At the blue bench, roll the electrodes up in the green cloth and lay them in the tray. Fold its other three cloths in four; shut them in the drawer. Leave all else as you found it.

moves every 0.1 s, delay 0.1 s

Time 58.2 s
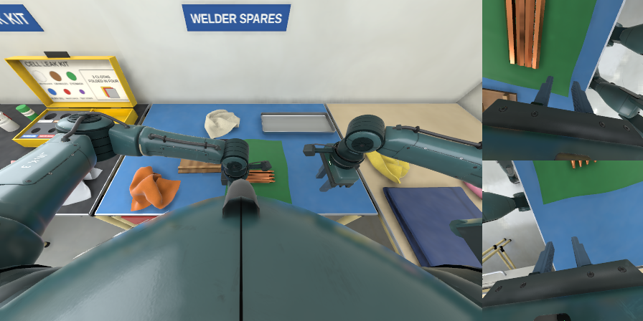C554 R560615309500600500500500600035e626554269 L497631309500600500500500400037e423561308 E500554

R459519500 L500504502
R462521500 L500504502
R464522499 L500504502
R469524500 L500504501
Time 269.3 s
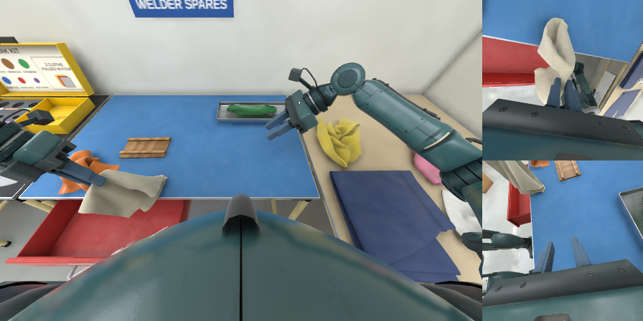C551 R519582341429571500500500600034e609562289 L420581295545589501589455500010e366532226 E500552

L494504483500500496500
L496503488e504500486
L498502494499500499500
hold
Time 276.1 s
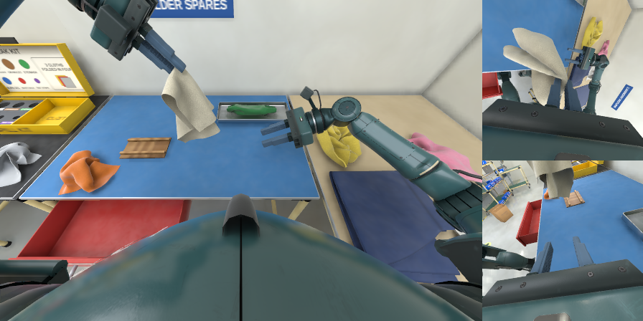C551 R515585339409542500500500600040e611574280 L469537336564577500577436500010e387531290 E500552

hold
hold
hold
hold
hold
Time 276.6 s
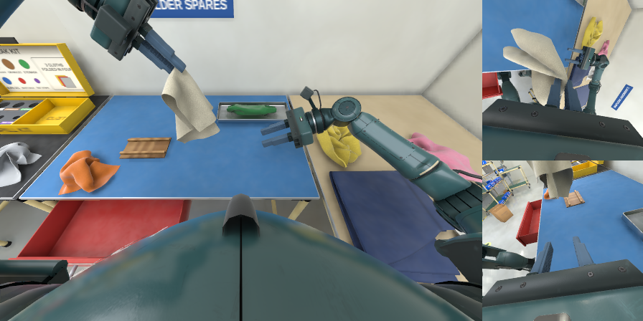C551 R515585339409542500500500600040e611574280 L469537336564577500577436500010e387531290 E500552

hold
R499498500500500503500 L500496500
R499496501500500506500 L500493500
R498493500500500509500 L501489500
R497492500500500511500 L502487500
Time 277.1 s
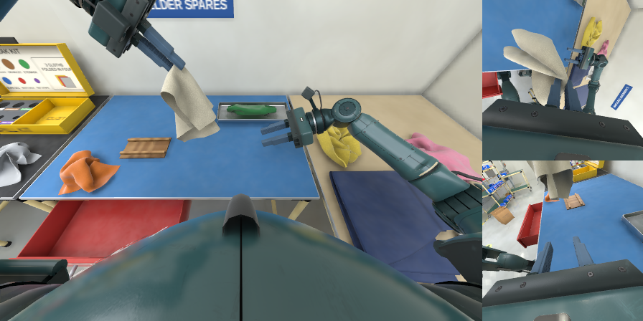C551 R515584339408538500500500600040e610575279 L469535336564576500576436500010e387531291 E500552

R495491500500500512500 L502485499
R494490500500500512497 L502485500
R493490500500500512500 L502485500
R493490500500500513500 L503486500
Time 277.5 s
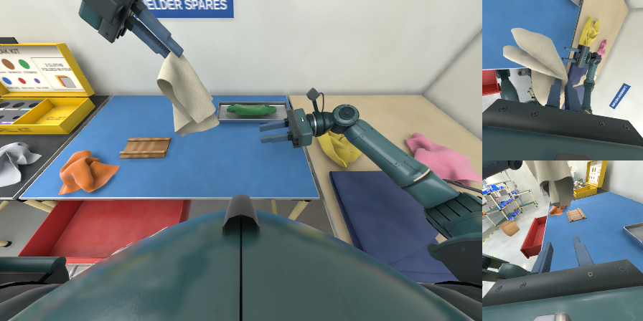C551 R512580339402520500500500600037e607581277 L470529336564577500577436500010e390527293 E500552

R492489500500500513500e491512496 L503486500
R491489500500500512500 L503486500
R491489500501501512500 L504485500
R491489500500501512500 L504486500
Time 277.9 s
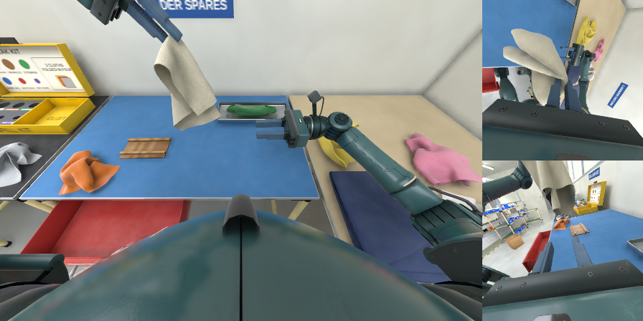C551 R509575339400502500500500600037e603587275 L471523336564577500577436500010e393524294 E500552

R490489500500500510500 L504486500
R489490500500500508500 L503487500
R493494500 L502492500
hold
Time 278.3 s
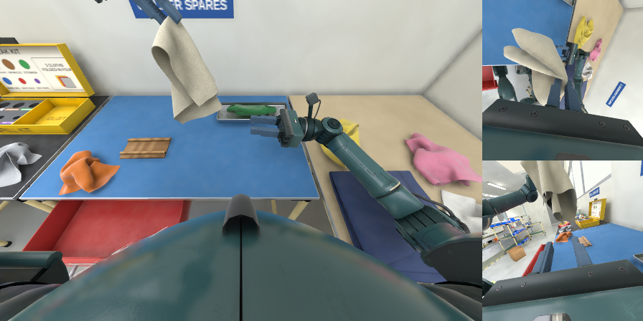C551 R505571339401489500500500600037e598591275 L473518336564577500577436500010e395521295 E500552

hold
hold
hold
hold
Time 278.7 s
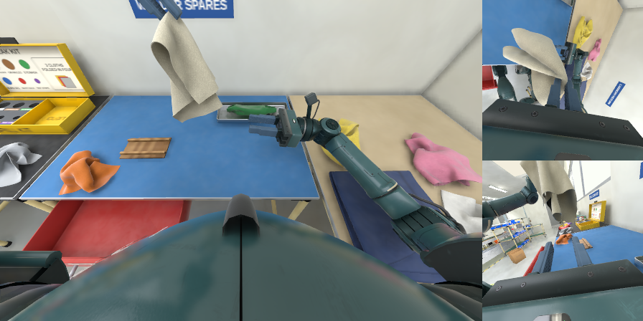C551 R505571339401488501501500600037e598591275 L473517336564576500576436500010e395521296 E500552

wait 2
R499499501 L500499500
R499494501e500493502 L500493500e499491498
R500485500e500484501 L500485499e499482498
R501477499e501478500 L500478499e499477499
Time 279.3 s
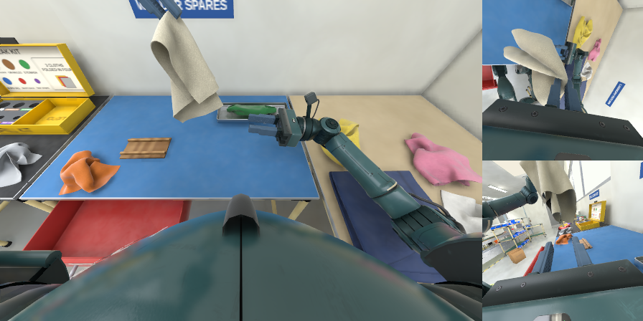C551 R504570339401488501501500600037e598591275 L473516336564576500576436500010e395520295 E500552

R500475499e500477501 L500475500e501477500
R500475500e500477501 L500475500e502477501
R500479500e499478500 L500479500e500479500
R500486500e499482499 L500486500e498483499
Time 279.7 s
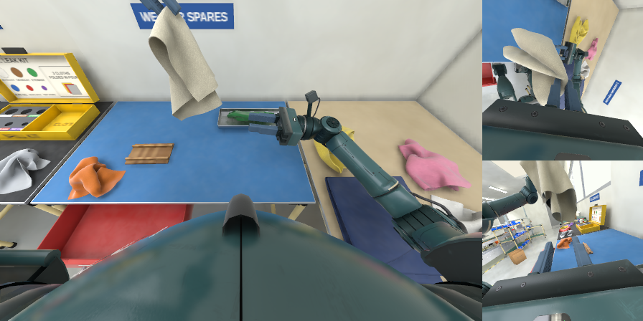C551 R504569339401488501501500600037e598589275 L473515336564576500576436500010e395519295 E500552

Re499491500
hold
hold
L500498500
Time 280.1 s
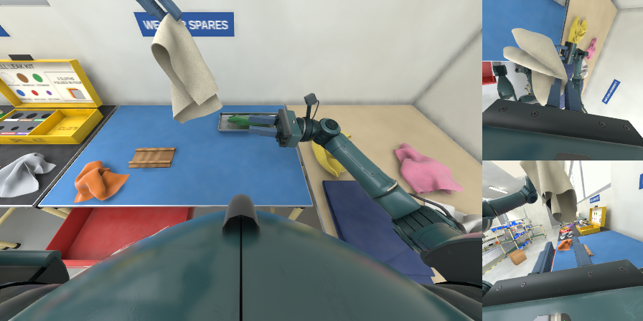C551 R504571339401488501501500600037e598591275 L473517336564577500577436500010e394521295 E500552

hold
R500499500
hold
hold
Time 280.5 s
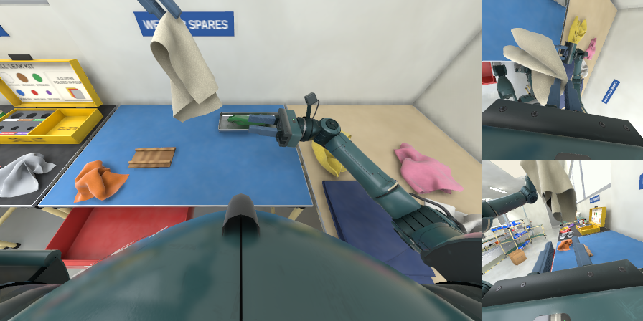C551 R504571339401488501501500600037e598591275 L473517336564576500576436500010e395520295 E500552

hold
hold
hold
hold
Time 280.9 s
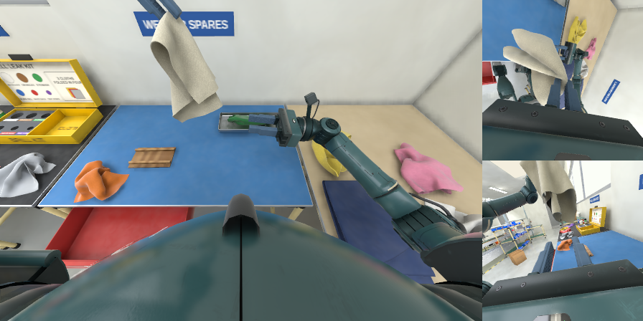C551 R504571339401488501501500600037e598591275 L473517336564576500576436500010e395520295 E500552

R494503500500500502500
R486506499500499504500
R478509498500499505500
R472510498500500506500
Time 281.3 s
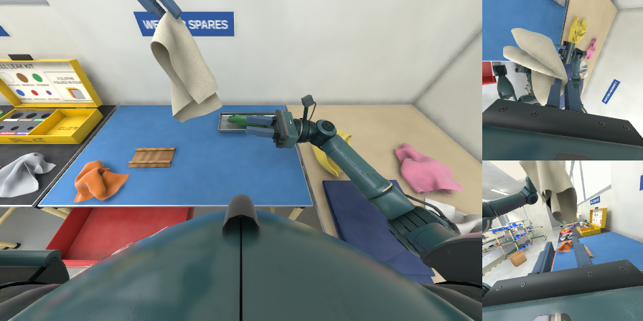C551 R502572339401485500500500600037e595593275 L473517336564577500577436500010e395520295 E500552

R469509498500500507500
R470506498501500507503e473512501
R470504498500500507500e473510502
R470502499500500507500e472509502
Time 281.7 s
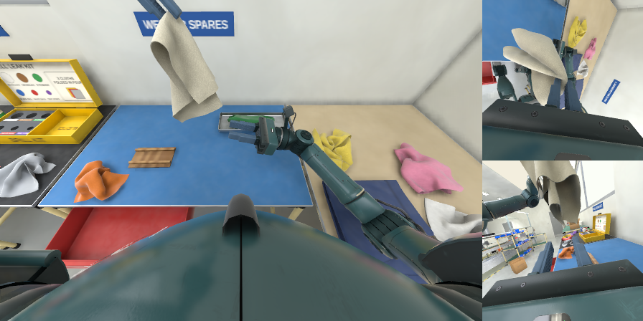C551 R489575338403475499500500600040e584599276 L473517336564577500577436500010e395520295 E500552

R469500499500500505500
R470498500
R470495500
R470493500
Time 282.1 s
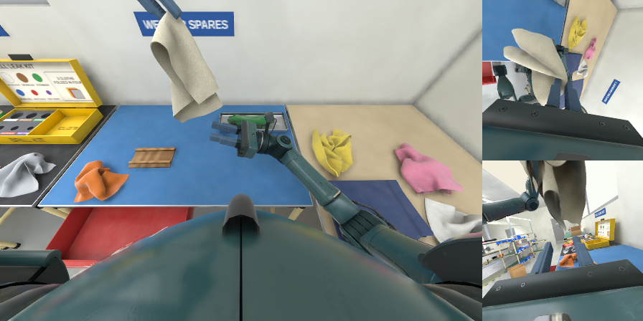C551 R475575337405468499499499600040e570602278 L473517336564577500577436500010e395520295 E500552

R470491500
R471489500e483495511
R473488500e485494511
R477488500e487494510
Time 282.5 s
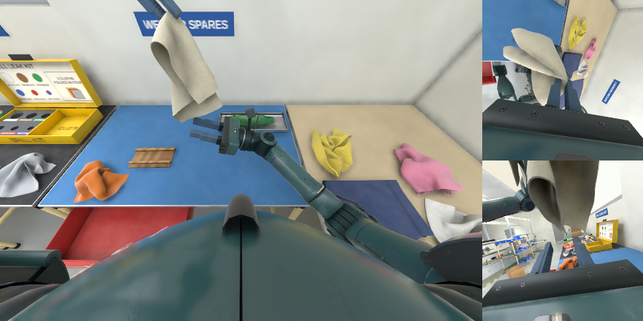C551 R463571337405468499499499600040e564601281 L473517336564577500577436500010e395520295 E500552

R482490500
R488493500
R494497500
hold
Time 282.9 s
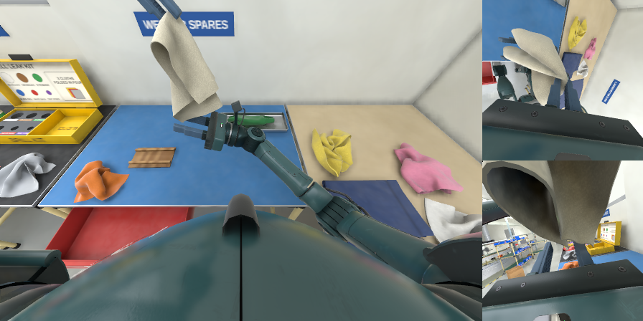C551 R455567337405469499500500600040e559599284 L473517336564577500577436500010e395520295 E500552

hold
R500497500500500502500 L500498500
R500495500500500505500 L500496500
R500492500500500508500 L500493500
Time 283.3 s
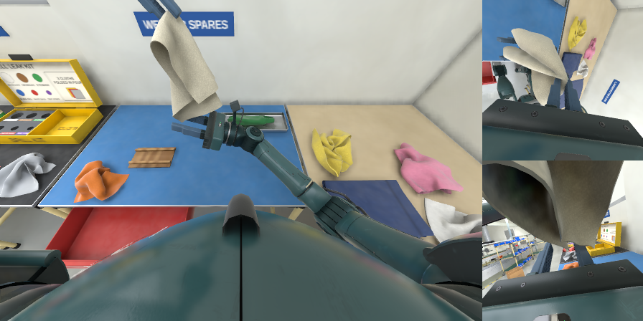C551 R455566337406467499500500600040e558599284 L473516336564576500576436500010e395520295 E500552

R500490500500500509500 L500491500
R499488500500500510500 L500490500
R499489500500500510497 L500490499
R499489500500500510500 L500491500
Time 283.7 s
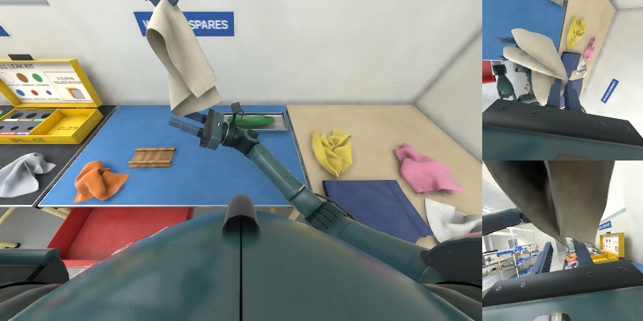C551 R455562337411454499499500600040e552601281 L473512336564577500577436500010e396518296 E500552

R500489500500500511497 L500490500
R500489500500500511500 L500490500
R500489500500500510500 L500490500
R500489500500500510500 L500491500
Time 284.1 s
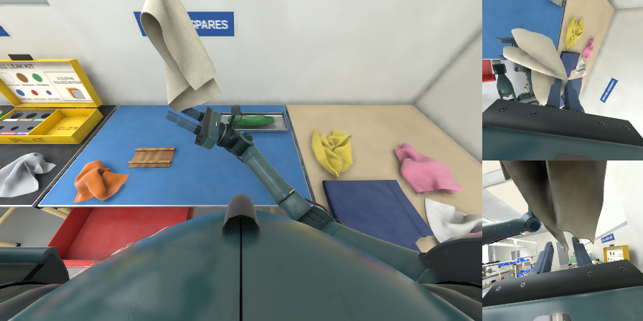C551 R455557337419441499499499600037e545601278 L473508336564577500577436500010e398516296 E500552

R500489500500500510500 L500491500
R499490500500500509500e487498498 L500491500
R500491500500500508500e490498499 L500492500
R500494500500500506500e492498499 L500494500
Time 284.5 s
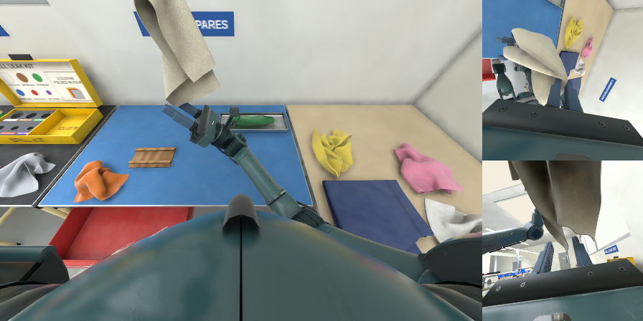C551 R455553337428430499499500600037e538601277 L473504336564577500577436500010e399514297 E500552

R500496500500500504500 L500496500
R500498500500500502500 L500498500
hold
hold
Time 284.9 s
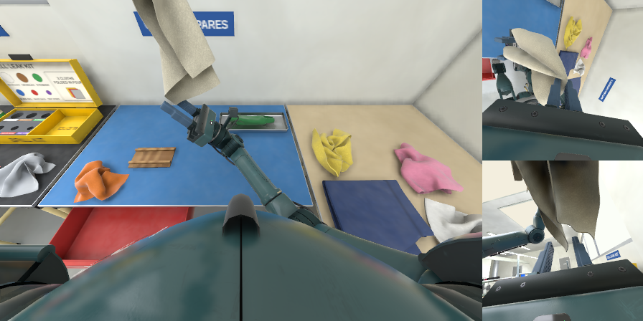C551 R455551337432427499499499600037e535600276 L473503336564576500576436500010e400512297 E500552

hold
R500500501500500500483
R500500501500500500472
R500500501
R500500501
hold
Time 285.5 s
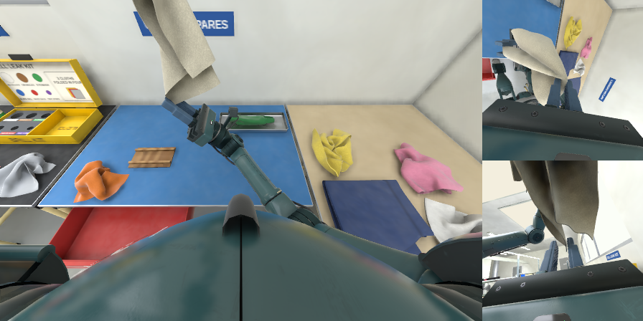C551 R455551337432427499499499600015e535600277 L473503336564576500576436500010e400512297 E500552

hold
hold
R500500500500500500495
hold
hold
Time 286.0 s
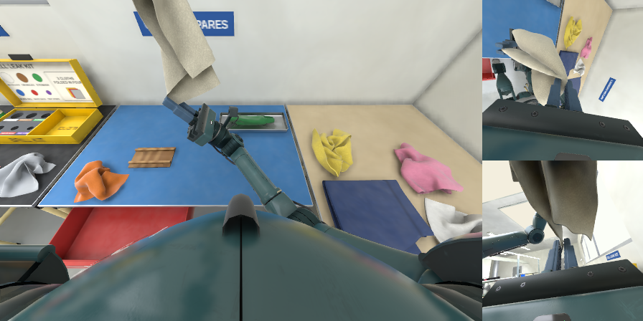C551 R455551338432427499499499600003e535600277 L473503336564576500576436500010e400513297 E500552

hold
hold
hold
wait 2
R502500500500500497500 L494500500
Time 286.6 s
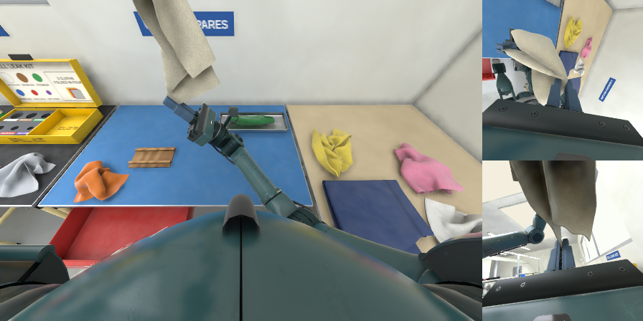C551 R455551338432427499499499600002e535600277 L473503336564576500576436500010e400513297 E500552

R505500500500500493500 L488500500
R509501499500500489500 L481501500
R512501499500500486500 L477502500
R513500499500500484500 L475503500
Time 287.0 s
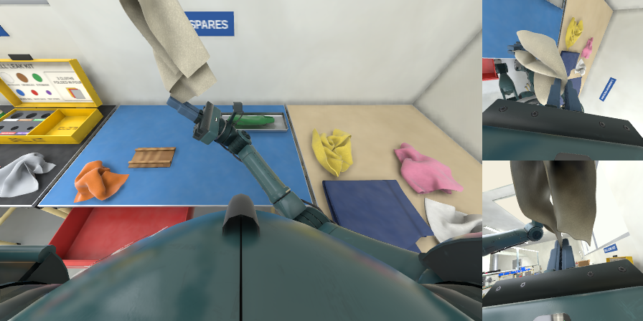C551 R457551337424435499499500600002e541601278 L467503336565576500576435500010e398513295 E500552

R513499499500500484500 L475504500
R513498500500500485500e541490516 L477505500
R512498500500500485500 L479506500
R512498500500500484500 L480506500
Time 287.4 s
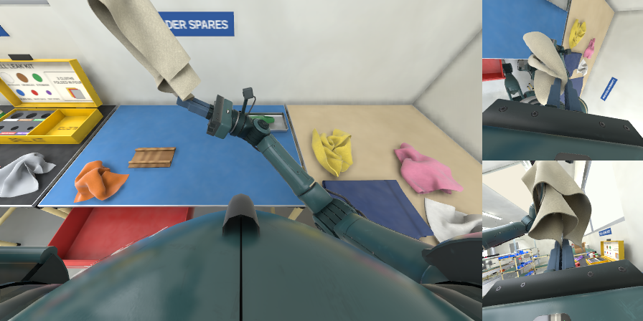C551 R463551337411455499499500600002e558599283 L457505336565576500576435500010e393516292 E500552

R511497500500500484500 L481507500
R511496500500500484500 L482507500e490503491
R512496500500500484500 L484508500
R513494499500500484500 L485509500
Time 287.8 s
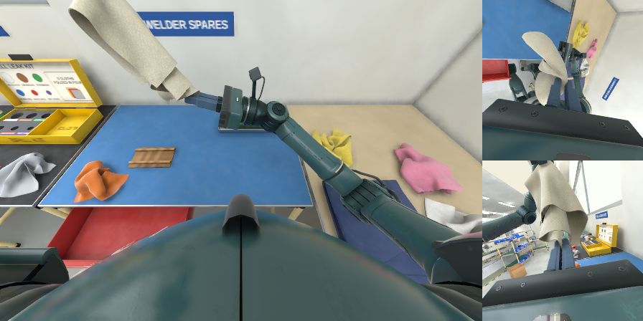C551 R468550337402480500500500600002e578586293 L448508336565576500576435500010e388519288 E500552

R513492499500499485500 L486511500
R512490500500499485500e527457517 L486514500
R512489500500500484500e524454515 L486517500
R512488500500500484500e519456512 L487519500
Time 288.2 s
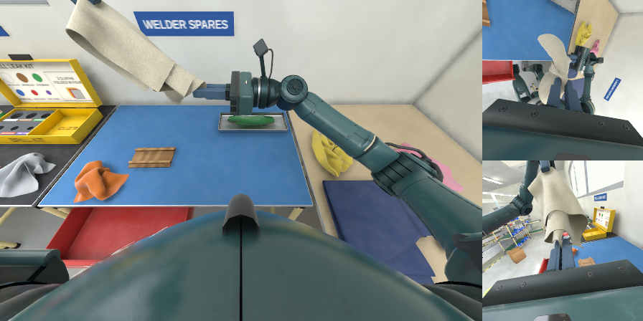C551 R473546337400500499499500600002e587573299 L443513336565576500576435500010e385521286 E500552

R511487500500500484500 L488521500
R510487500500500484500 L490523500
R510487500500500484500 L492523500
R509487500500500484500 L495522500
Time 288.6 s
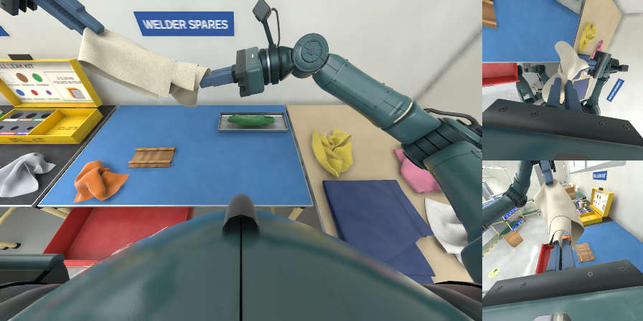C551 R478541337403524500500500600002e594555303 L438523336565576500576435500010e381527282 E500552

R508487500500500484500 L497522500
R507486499500500485500 L498521500
R507485498500500485500 L500521500
R507484498500500484500 L502521500
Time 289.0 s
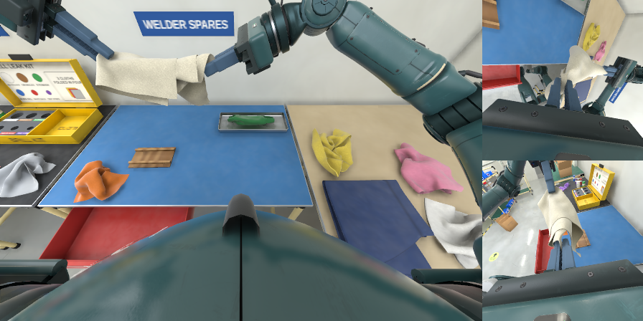C551 R481536337411546500500500600002e593541306 L437532336564576500576436500010e378531279 E500552

R506484498500500484500e489463503 L503521500
R504485498500500486500 L503520500
R504486498500500488500 L504518500
R503490498500500490500 L504513500
